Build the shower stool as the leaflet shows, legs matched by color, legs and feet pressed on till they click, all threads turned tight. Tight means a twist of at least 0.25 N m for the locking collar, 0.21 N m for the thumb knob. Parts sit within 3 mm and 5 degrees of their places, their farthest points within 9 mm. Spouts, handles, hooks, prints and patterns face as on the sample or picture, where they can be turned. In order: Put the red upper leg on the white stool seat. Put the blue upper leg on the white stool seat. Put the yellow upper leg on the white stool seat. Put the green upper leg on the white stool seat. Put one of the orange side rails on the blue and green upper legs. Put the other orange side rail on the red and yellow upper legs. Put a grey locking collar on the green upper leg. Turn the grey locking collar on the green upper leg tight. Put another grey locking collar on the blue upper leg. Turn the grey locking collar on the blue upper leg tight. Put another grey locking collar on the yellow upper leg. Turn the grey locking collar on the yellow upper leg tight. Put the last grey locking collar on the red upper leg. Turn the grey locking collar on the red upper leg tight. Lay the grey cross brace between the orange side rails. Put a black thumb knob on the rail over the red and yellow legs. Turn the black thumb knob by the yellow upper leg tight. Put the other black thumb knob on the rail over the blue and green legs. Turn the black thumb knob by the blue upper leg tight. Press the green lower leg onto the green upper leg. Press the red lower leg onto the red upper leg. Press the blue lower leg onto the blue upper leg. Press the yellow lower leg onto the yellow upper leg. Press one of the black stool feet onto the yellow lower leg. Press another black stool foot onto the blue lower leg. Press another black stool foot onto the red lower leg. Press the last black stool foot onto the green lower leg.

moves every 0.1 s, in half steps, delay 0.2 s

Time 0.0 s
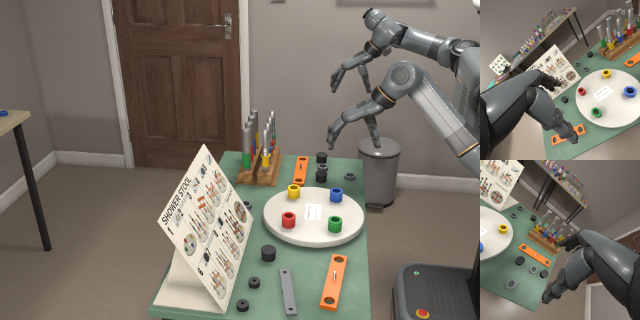C527 R593643662500600500402500521096t517487622i529606624m506607625r482607621e650616739 L573641552500600499598500479096t517513622i529394623m506393625r482393621e655650508

hold
R500496500 L500496500
R500484500e500486500 L500486500e500486500
R500470500e500470500 L500470500e502470501
R502458501e500456500 L502458501e502458501
R502450501e500452500 L502450501e498452499
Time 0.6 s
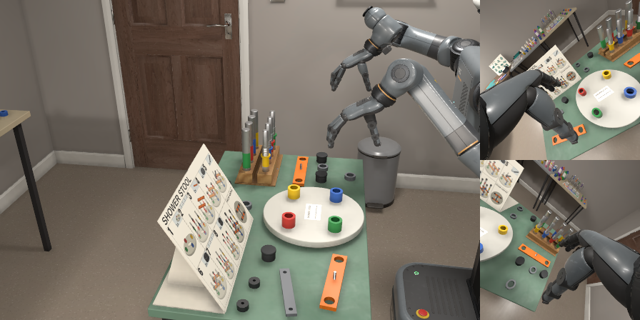C527 R593641662500600500402500521096t517487622i529606624m506607625r482607621e650614739 L573639552500600499598500479096t517513622i529394623m506393625r482393621e655649508

R500444500e499450498 L500444500e494450498
R500454500e500458500 L500454500e498456499
R500458500e500460500 L500458500e500458500
R500460500e500460500 L500458500e500460500
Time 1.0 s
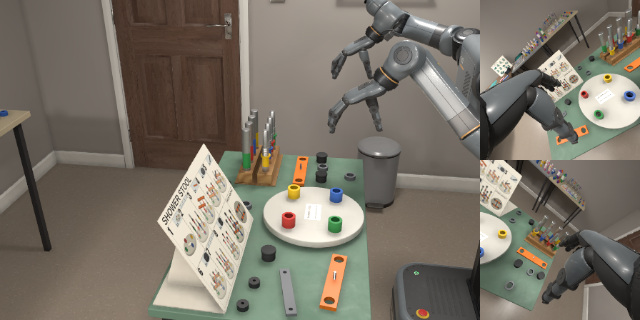C527 R593630662500600500402500521096t517487622i529606624m506607625r482607621e650604738 L573627552500600499598500479096t517513622i529394623m506393625r482393621e655639508

R500462500e500460500 L500460500e500460500
R500460500e500460500 L500460500e500460500
R500460500e500460500 L500460500e500460500
R500462500e500460500 L500462500e500462500
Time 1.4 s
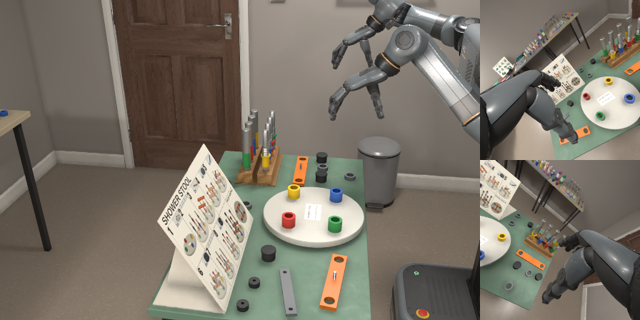C527 R593621662500600500402500521096t517487622i529606624m506607625r482607621e650596738 L573619552500600499598500479096t517513622i529394623m506393625r482393621e655630508

R500464500e500462500 L500464500e502464501
R502468501e501464502 L500470500e506466502
R502482501e501476502 L502482501e506478500
hold
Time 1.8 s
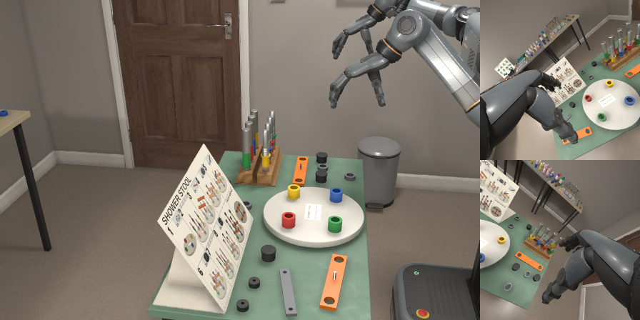C527 R593613662500600500402500521096t517487622i529606623m506607625r482607621e650587738 L573610552500600499598500479096t517513622i529394623m506393625r482393621e655621508

L500500500
hold
hold
hold
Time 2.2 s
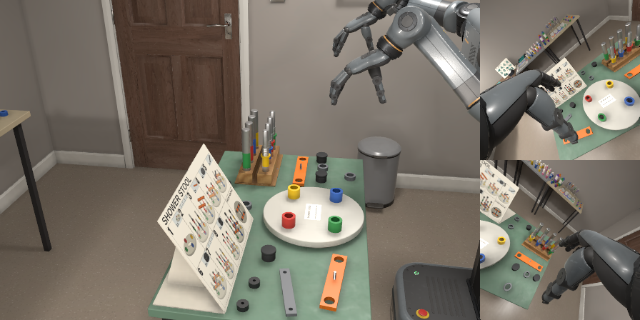C527 R593612662500600500402500521096t517487622i529606623m506607625r482607621e650584739 L573609552500600499598500479096t517513622i529394623m506393625r482393621e655618508

B500500503
B500500511
B500500524
R499500498 L501500496 B500500538
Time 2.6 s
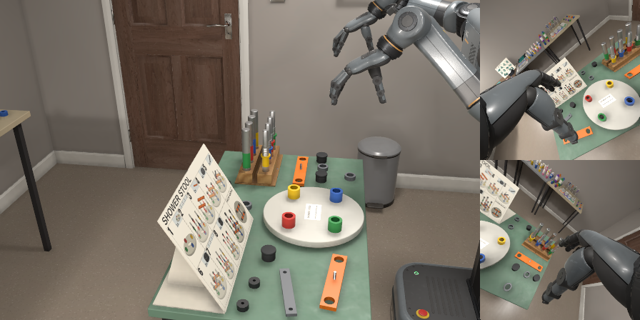C527 R593611662500600500402500520096t517487622i529606623m506607625r482607621e650584739 L574609551500600499598500479096t517513622i529394623m506393625r482393621e656618508

B500500550
R500500494 B500500559
B500500565
B500500571
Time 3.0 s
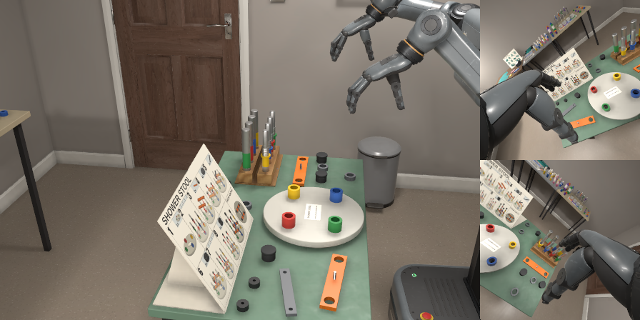C527 R589612648500600500400500508096t517487622i529606623m506607625r482607621e639584732 L584609536500600499600500491096t517513622i529394623m506393625r482393621e668618504

R502498501 L502498501 B500500576
B500500577
L502500499 B500500578
B500500575
